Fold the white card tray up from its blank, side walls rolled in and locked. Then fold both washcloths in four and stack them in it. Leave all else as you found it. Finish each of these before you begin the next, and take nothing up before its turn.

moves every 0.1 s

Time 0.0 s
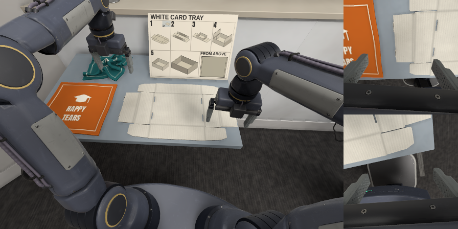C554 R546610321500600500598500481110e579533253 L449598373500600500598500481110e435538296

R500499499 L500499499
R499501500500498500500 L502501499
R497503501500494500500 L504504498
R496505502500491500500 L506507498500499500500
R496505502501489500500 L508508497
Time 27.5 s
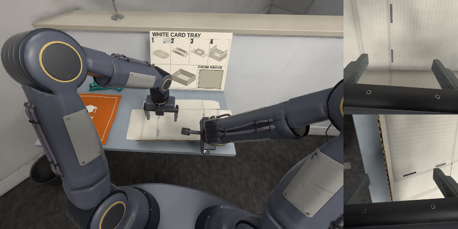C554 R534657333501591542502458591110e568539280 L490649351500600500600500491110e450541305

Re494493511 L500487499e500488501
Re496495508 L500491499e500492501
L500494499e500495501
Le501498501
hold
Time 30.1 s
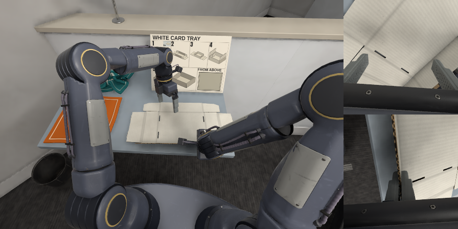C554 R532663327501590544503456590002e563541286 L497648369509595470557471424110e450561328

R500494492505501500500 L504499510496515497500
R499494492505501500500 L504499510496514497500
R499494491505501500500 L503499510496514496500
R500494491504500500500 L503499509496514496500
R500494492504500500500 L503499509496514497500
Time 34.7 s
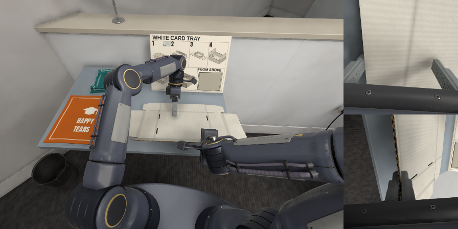C554 R531642319503583556504444583002e572532261 L505662372497587450495450413110e464585341

R500509502494501501500 L500499499
R500511502493501501500 L501499500
R500513503492501501500 L501500500501501500500
R500514504491500501500
R500515503491500500500 L500499499
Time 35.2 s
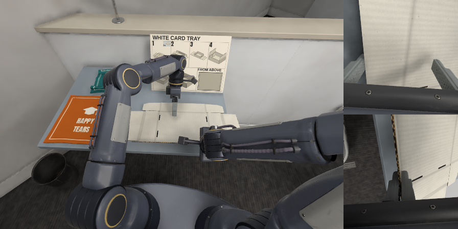C554 R532649320502591542505458591002e571534268 L505662373497588453495453412110e464584341

R499516504490501500500 L501500499500500499500
R499516504490501501500 L501500498501500499500
R500516504490501501500
R500516504491501501500 L500500496500501500500
R499516504491501501500 L500500496500501500500
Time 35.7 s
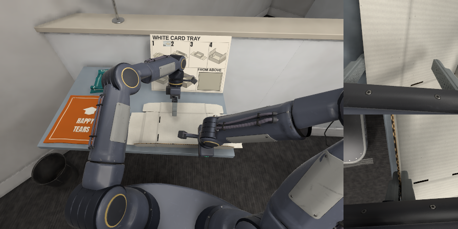C554 R532658321502597522505478597002e571539281 L505663373497589455495455411110e463583341

R499514504492501501500 L501500495
R500513504493501501500 L501500495501500500500
R500511504494501501500 L500500495
R499509503495501501500 L500500495501501499500
R499505502 L500502494503501499500
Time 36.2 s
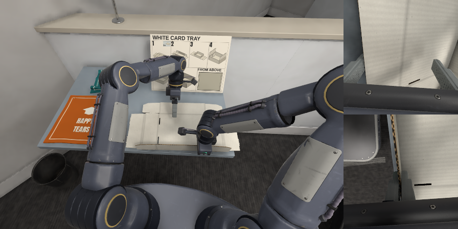C554 R532665322500600508505492600002e573546291 L505663372498590457495457410110e462581340

L500502493506500500500
R500500501501501500500 L500499492507500500500
L501496491507501499500
L501495490506501499500
L501495489505501500500
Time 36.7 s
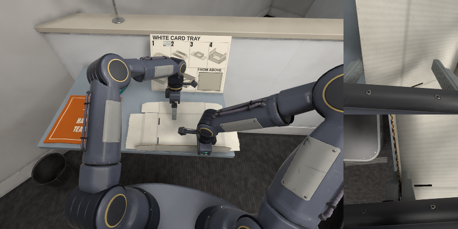C554 R532665322500600506504494600002e574546291 L505662371499596471496471405110e458572336

L501497490502501500500e495495497
hold
hold
hold
L501502495502502500500
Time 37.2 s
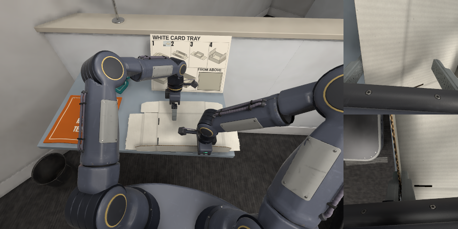C554 R532665322500600506504494600002e574546291 L505661370499597474496474404110e456570335

L501503496506502500500
L501504497509501499500
L501506499509501499500
L501506500509501500500
L501505500508501500500
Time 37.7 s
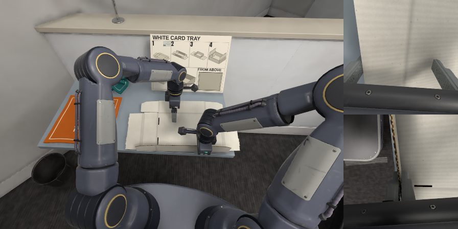C554 R532665322500600506504494600002e574546292 L505663371499600491495491401110e455564331

L501504499507501499500
L501504498507501499500
L501504498507501500500
L501504498506501500500
L501504498505501500500
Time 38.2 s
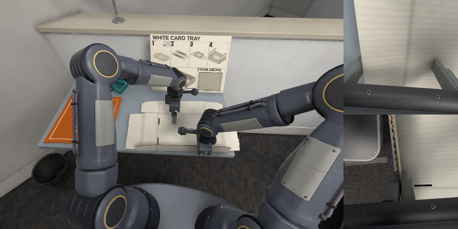C554 R532665322500600506504494600002e574546292 L505665372500600504495504400110e456561329

L501503498505501500500
hold
hold
L500504498
L500507498
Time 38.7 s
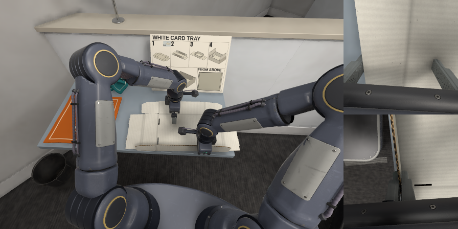C554 R532665322500600506504494600002e574546292 L505666372500600508494508400110e456560328

L500508498500500500500
L500508498
L501508499
L501507498500500500500
L501501496499500500500
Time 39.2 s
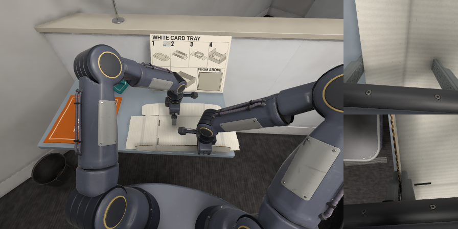C554 R532665322500600506504494600002e574546292 L505669372500600506495506400110e457562330

L501496493497500500500
L500492488496501500500
L500491484496501500500
L500491482
L501493480
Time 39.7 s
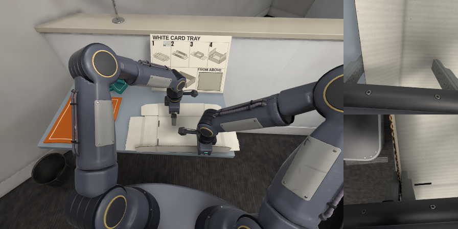C554 R532665322500600505504495600002e574547292 L505665368500600501495501400110e455560328

L501495480
L501496481
L500496482
L500498482
L500500487
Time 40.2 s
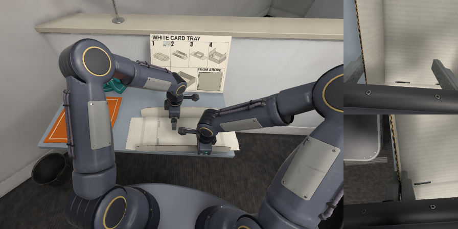C554 R532665322500600506504494600002e574547292 L505663360500600502495502400110e454555324

hold
hold
hold
L500502492498498500500
L500502487498497500500
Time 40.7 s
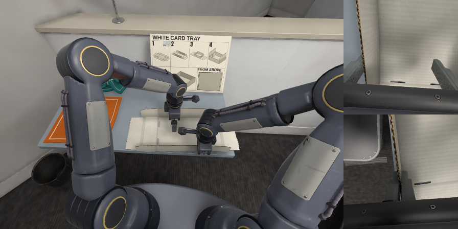C554 R532665323500600506504494600002e574546292 L505663358500600501497501400110e454554323

L499501486496498501500
L499499487495499501500
L500500487493500500500
L500501487492500500500
L500502488492500500500
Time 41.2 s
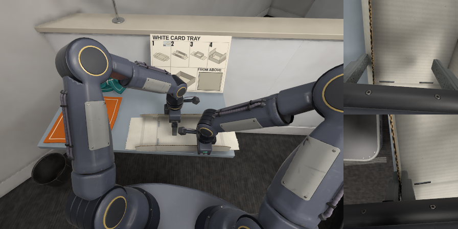C554 R532665322500600507504493600002e574546292 L505662352500600492499492400110e453555323

L500503488492500500500
L500505489492501500500
L499507489493501500500
L499509491
L499511491497500501500
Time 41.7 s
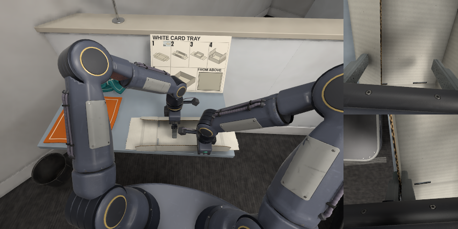C554 R532665323500600507504493600002e574547292 L505664349500599486498486401110e453557325

L499513491
L499515490
L499516490
L499516490
L499516491
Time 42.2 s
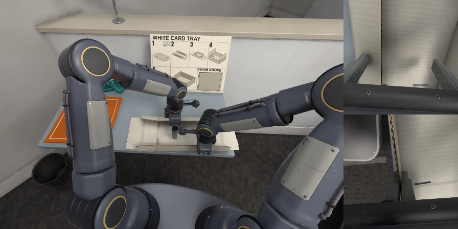C554 R532665323500600507504493600002e574547292 L505665350500599490499490401110e454556325

hold
hold
L498514490
hold
hold
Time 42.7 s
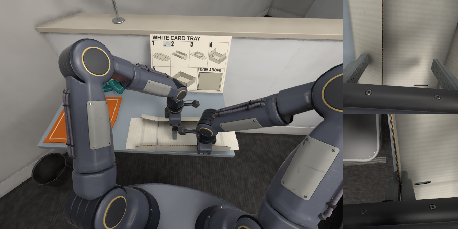C554 R532665323500600507504493600002e574547292 L505665350500600490499490401110e454556325

hold
hold
hold
hold
L498510492
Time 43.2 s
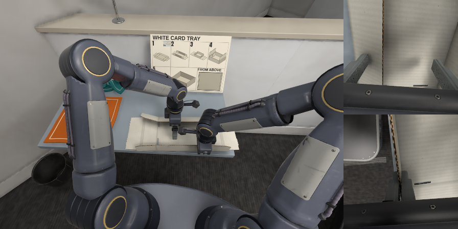C554 R532665323500600507504493600002e574547292 L505665349500599490499490401110e454556325

L498507493
L498502495
L499498497
L499494501
L499492505
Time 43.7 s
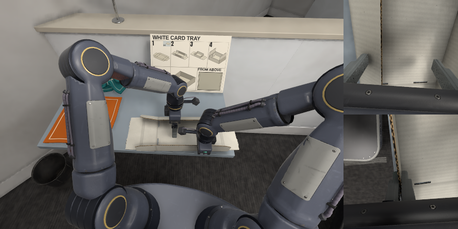C554 R532665323500600507504493600002e574546292 L505663350500599485498485401110e453557325

L499492508
L499493511
L500496512
L500498512
L500500512
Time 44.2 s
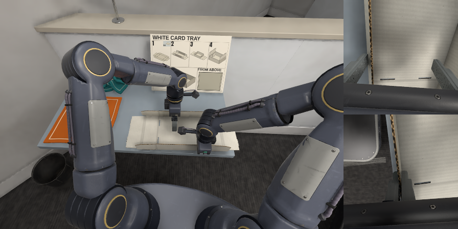C554 R532665323500600508505492600002e573546291 L504660357499599483498483401110e453559327

L500502512
L500503512
L500504511
hold
L499501501
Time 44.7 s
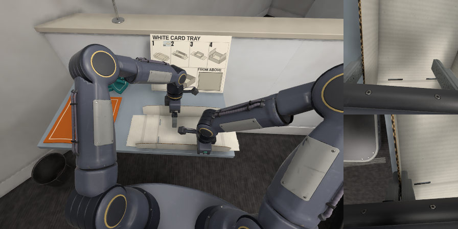C554 R532665323500600508506492600002e573546291 L505662362499598482498482402110e454562329

hold
hold
L495501507502501500495
L489504514504502500490
L484506516505502500500
